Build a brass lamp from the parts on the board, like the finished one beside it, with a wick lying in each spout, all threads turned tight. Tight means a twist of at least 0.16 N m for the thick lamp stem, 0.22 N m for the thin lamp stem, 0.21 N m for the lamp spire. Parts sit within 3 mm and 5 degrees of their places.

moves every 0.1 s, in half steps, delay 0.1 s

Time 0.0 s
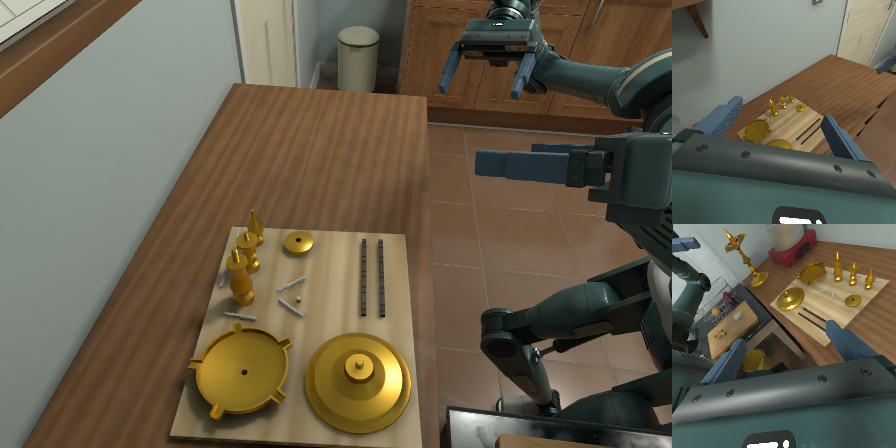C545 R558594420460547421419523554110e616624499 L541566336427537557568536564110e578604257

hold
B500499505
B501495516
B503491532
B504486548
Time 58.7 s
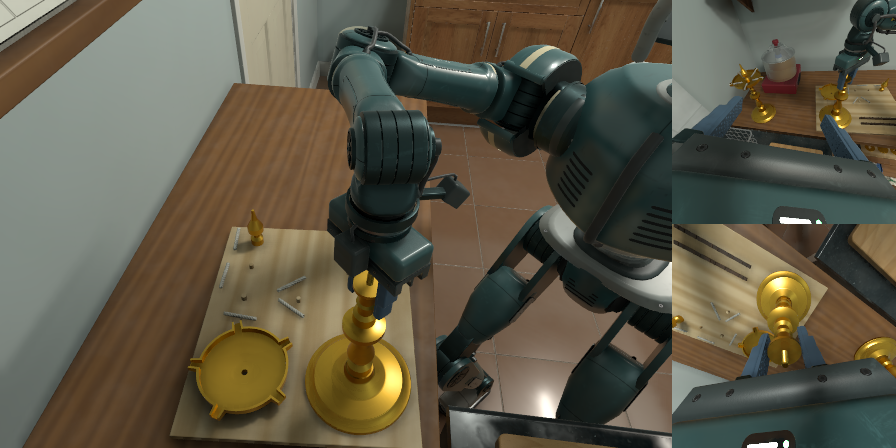C545 R511614331498600498561500421038e510577404 L582566287409537482497536593110e666604262

R504500496500500500500
hold
R504500496500508500500
R502500496500548500500e504490500
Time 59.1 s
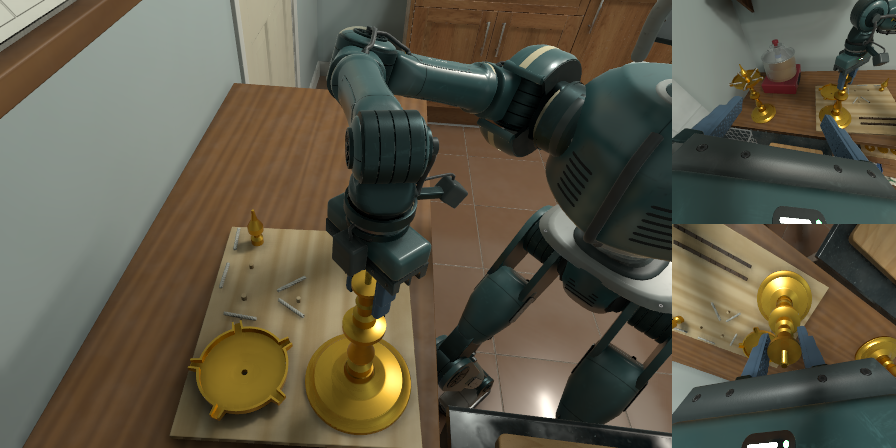C545 R511614331498600498559500420037e510577404 L582566287409537482497536593110e666604263

R502500496500592500500
R502500496500614500500
R502500496500618500500
R502500498500620500500e508482498
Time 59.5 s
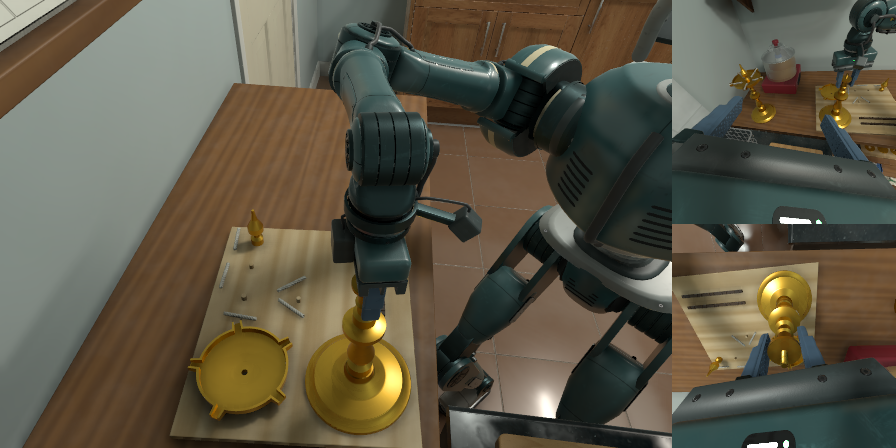C545 R512614330499600500489500401037e511575404 L582566287409537482497536593110e667603262

R500500498500620500500
R500500498500618500500
R500500498498618500500
R500500498498618500500e506482502
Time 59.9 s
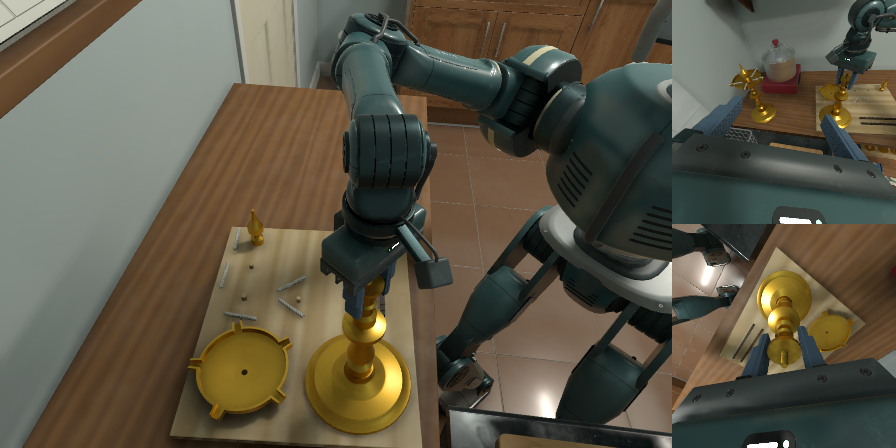C545 R512614330500600500417500445037e512572404 L582566287409537482497536593110e666604262

R500500498500620502500
R498500500500620502500
R498500500500618502500
R500500500500618504500e510478502
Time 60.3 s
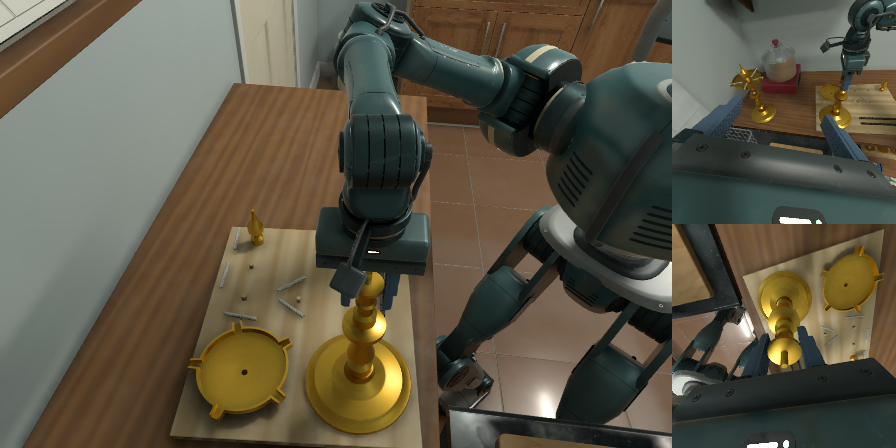C545 R511614330501600500404501529037e513568404 L582566287409537482497536593110e667603263

R500500500500618504500
R500500500502618504500
R500500502502618502500
R500500502502620502500e516476500
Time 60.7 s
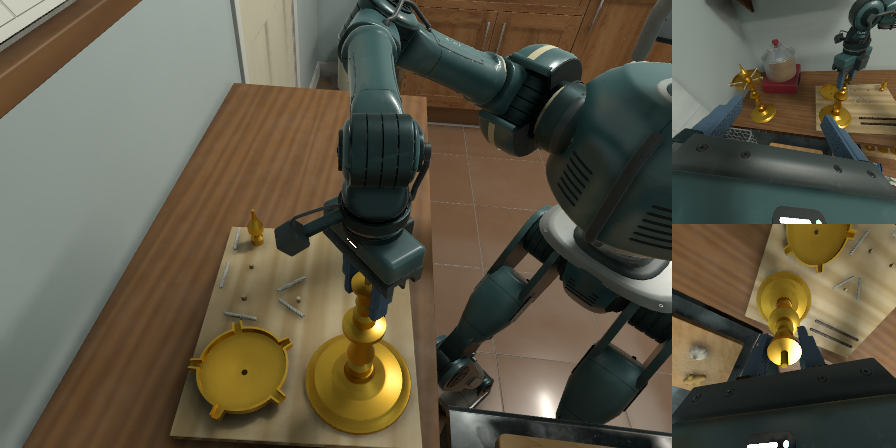C545 R511614330501600499461501592037e515564405 L582566287409537482497536593110e667603263

R500500502502618502500
R502500502502618502500
R502500500502618502500
R502500500502620502500
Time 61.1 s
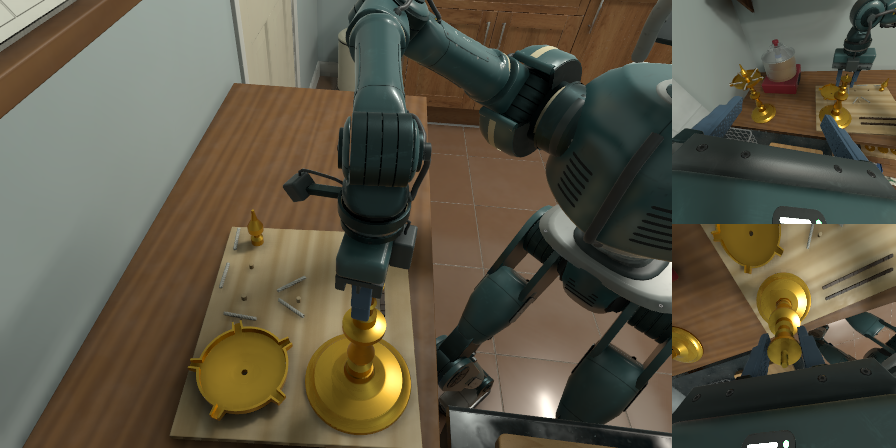C545 R511615331500600499545501589037e518559405 L582566287409537482497536593110e666604262

R502500500502618502500
R502498500500618502500e522472496
R502498500500610502500
R500498498500570502500
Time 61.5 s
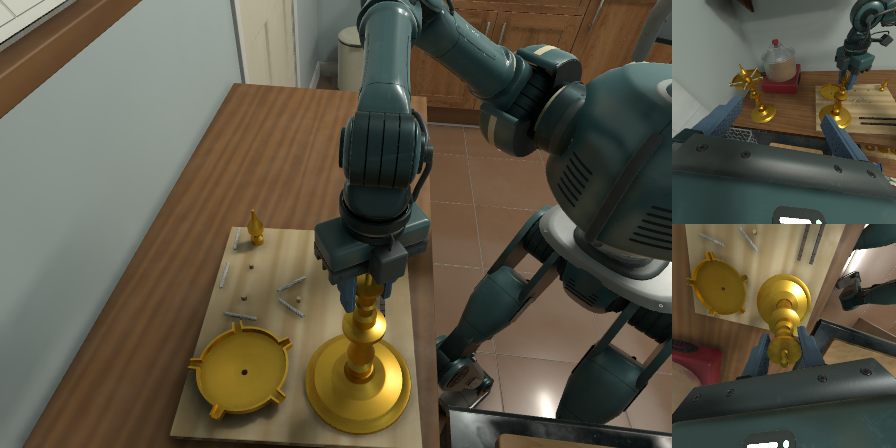C545 R511615331500600500597500525037e522554404 L582566287409537482497536593110e667603263

R500498498
R500498498498504502500
hold
hold
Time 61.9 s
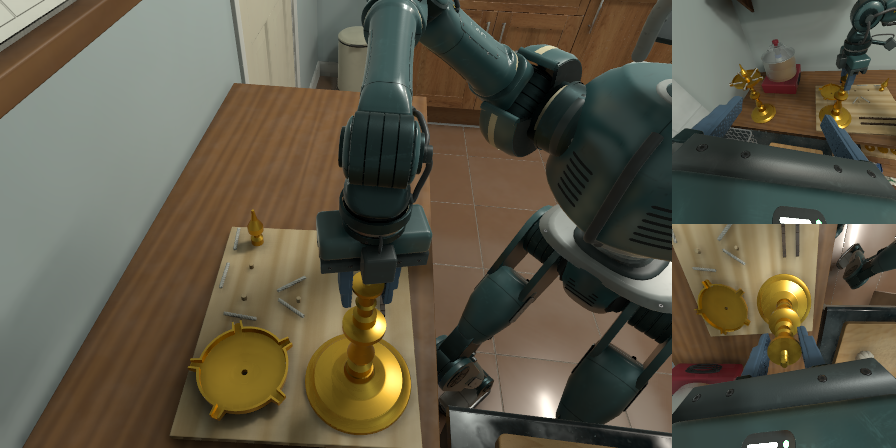C545 R511615331500600500599500513037e523554404 L582566287409537482497536593110e667603262

R500500498500498502514
hold
hold
R498500500500500500500
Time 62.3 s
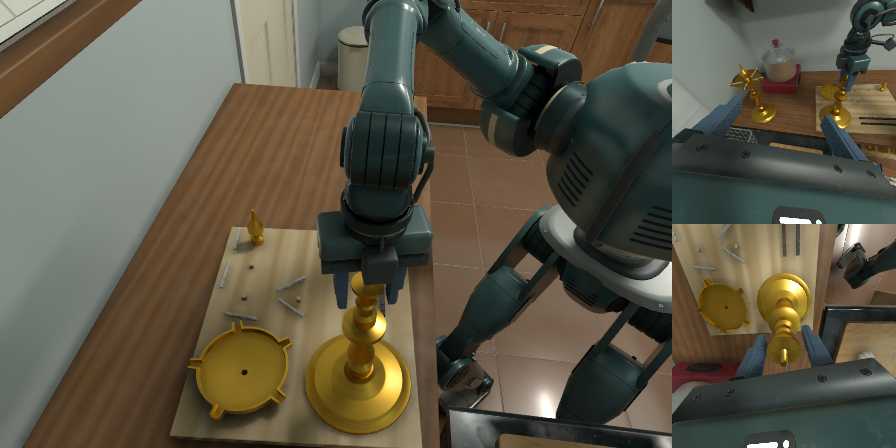C545 R511615331500600500599500514051e523554404 L582566287409537482497536593110e667603262

R500500502500492500500
R500502502500452498500
R500502500500410498500
R498500500500388500500
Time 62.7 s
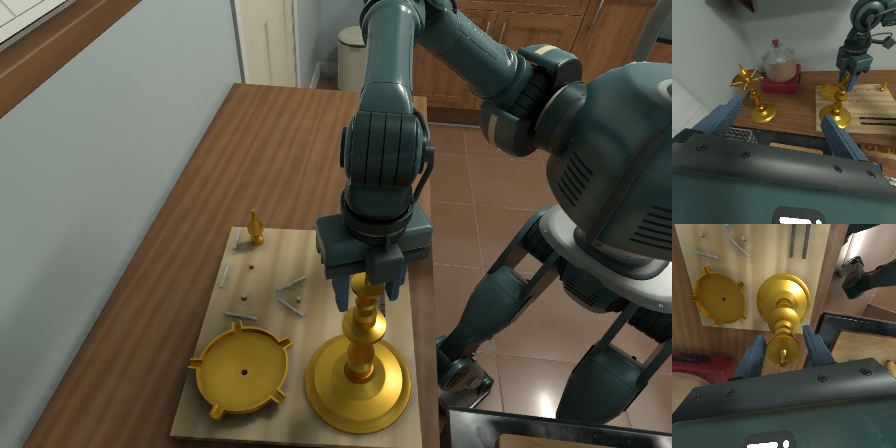C545 R511615331500600500589500546051e521556405 L582566287409537482497536593110e667603263

R500500500500384500500
R500500498500382498500
R500500500502384498500e488518498
R500500500500384500500
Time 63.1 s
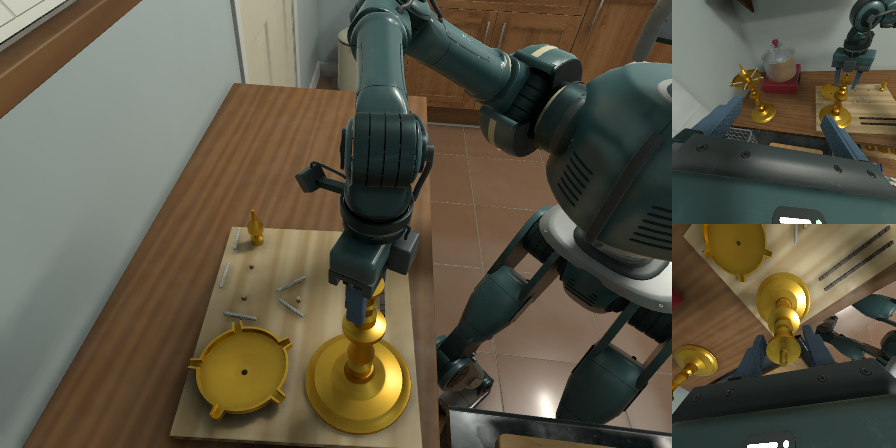C545 R511615331500600500523500597051e517561405 L582566287409537482497536593110e667603263

R502500500500382498500
R500502500500384498500
R498500498500384498500
R500500500500384500500
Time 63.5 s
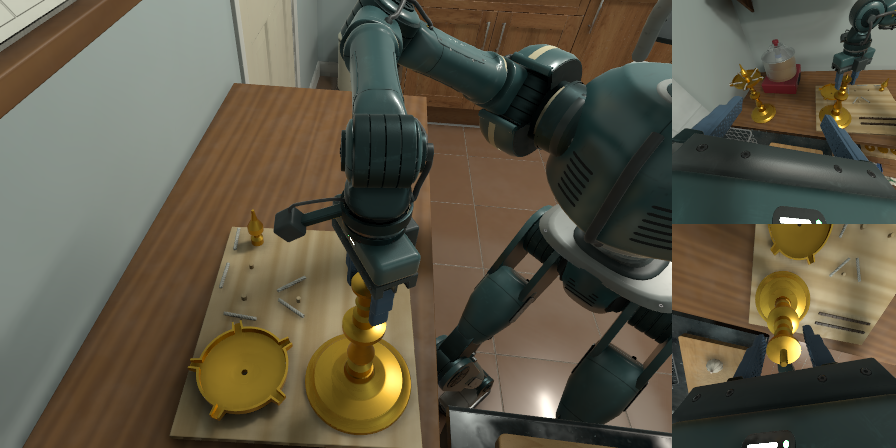C545 R511615331500600500441500581051e514565405 L582566287409537482497536593110e667603263

R500500500500384500500e494514498
R500500500500384498500
R500500498502382498500
R500500498500382498500
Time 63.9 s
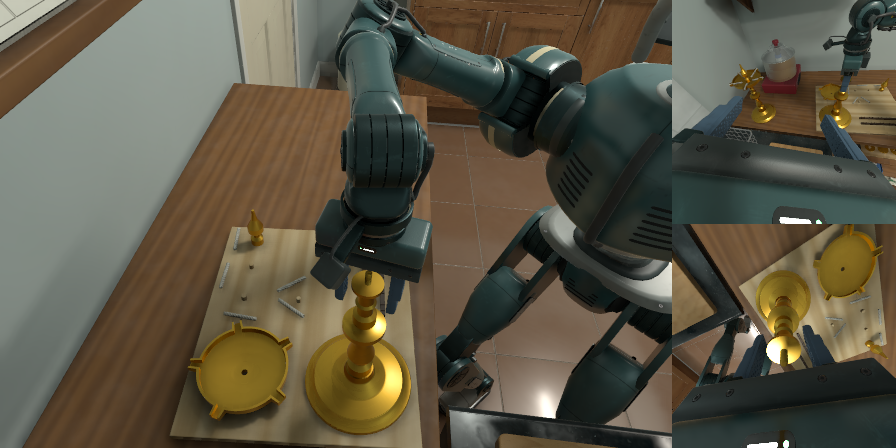C545 R511615331500600500400500509051e513569405 L582566287409537482497536593110e666604262

R502500500500382498500
R502500500500384498500e496508500
R500502500500384498500
R500500500500384498500
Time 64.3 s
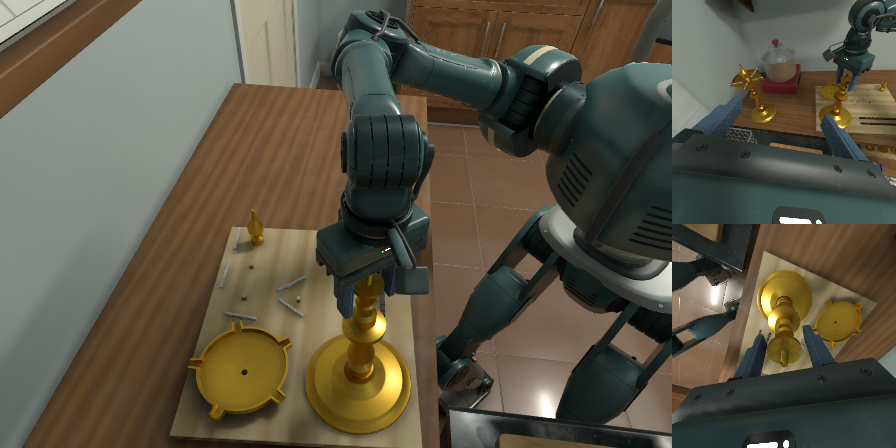C545 R511615330500600500428500430051e512572404 L582566287409537482497536593110e666604262

R500500500500382498500
R500500500500382500500
R500500500500382500500
R500500500500382498500
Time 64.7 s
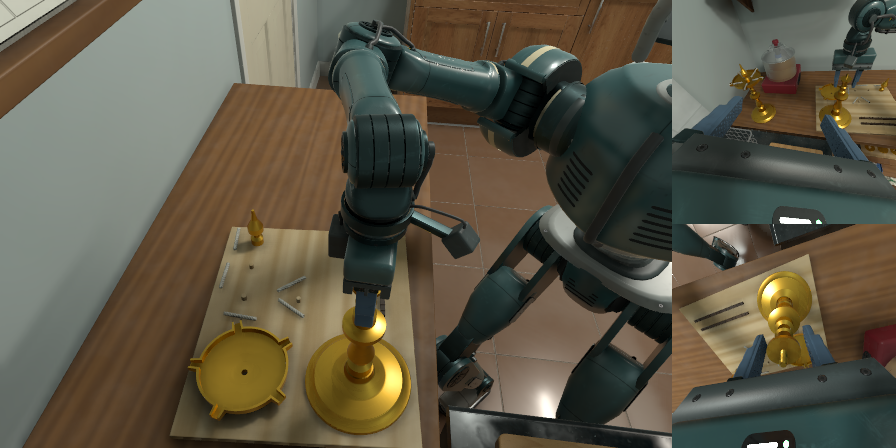C545 R511615330500600500507500400051e510576404 L582566287409537482497536593110e666604262

R500500500502384498500
R500500498502384498500e500506496
R500500498500384498500
R500500500500382498500
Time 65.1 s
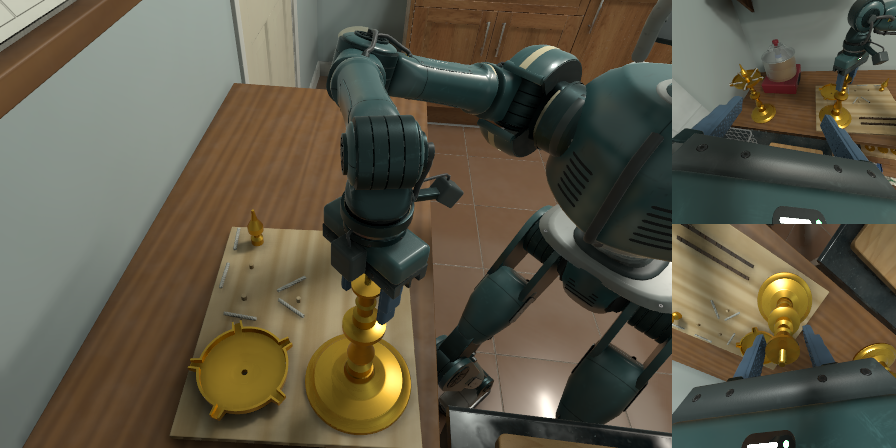C545 R511614330500600500580500440051e510578403 L582566287409537482497536593110e666603262

R500502500500392500500
R500500500500432500500
R500500500500474500500
hold
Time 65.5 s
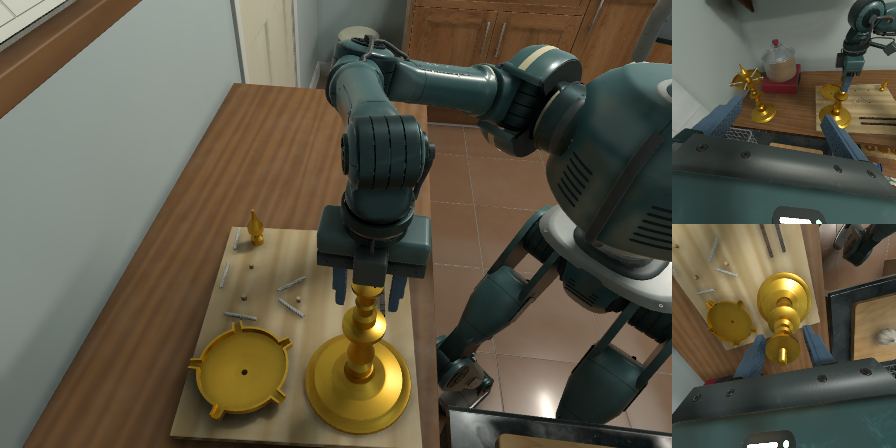C545 R511615330500600500599500488051e509580402 L582566287409537482497536593110e667604263

R500500500
R500500500500502500460
R500500500500502500460
R500500500500500500460
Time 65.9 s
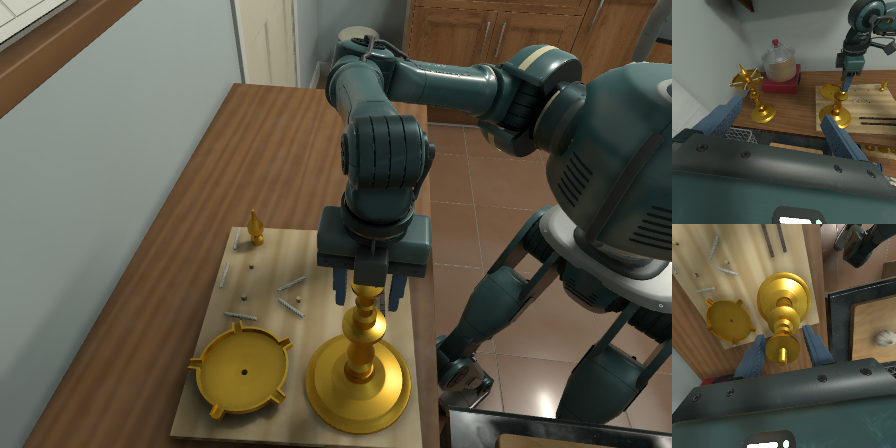C545 R511615330500600500599500488042e509580402 L582566287409537482497536593110e667604263

R500500500500500500460
R502500500500500500490
R502500500500500500490
R502500500500508500490
R502500500500548500500
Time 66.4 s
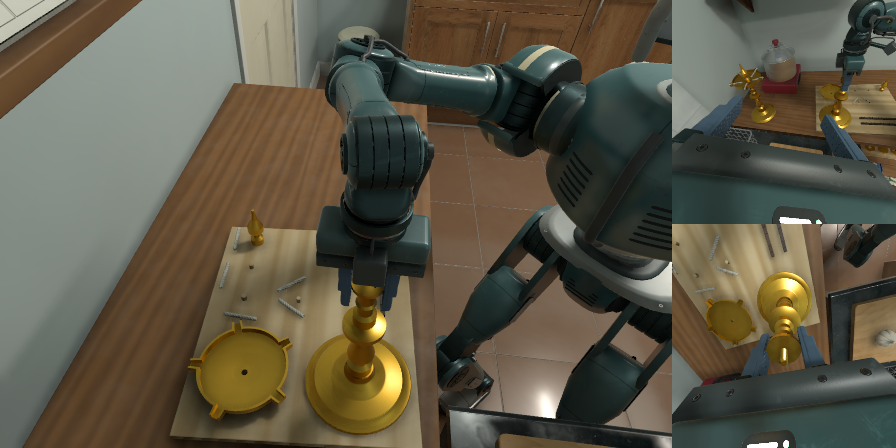C545 R511615330500600500599500487037e509580403 L582566287409537482497536593110e667604263

R500500500500590500500
R500500500500612502500e504484504
R500500502500620502500
R500500502500618502500
